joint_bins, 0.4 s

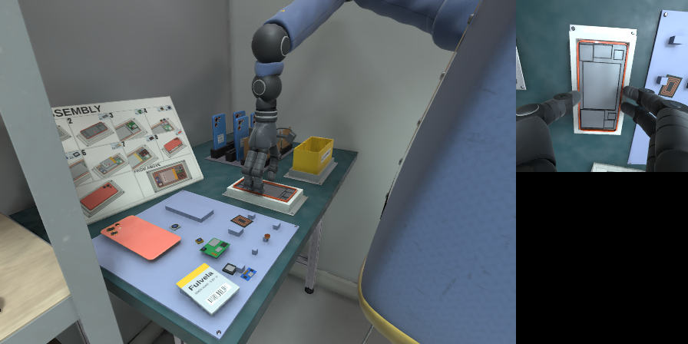R joints 116 28 -122 133 -60 4 86, 541 -94 49, 0 1 -100, -23 97 1, 68, tips 0 -46 173, 15 44 175, -15 44 175. Torso joints 696. Camera 96 413 366, 63 -67 -39, -73 -68 1

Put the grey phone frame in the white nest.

126 128 130 129 130 128 130 70 128 139 117 128 117 117 128 117 117 128
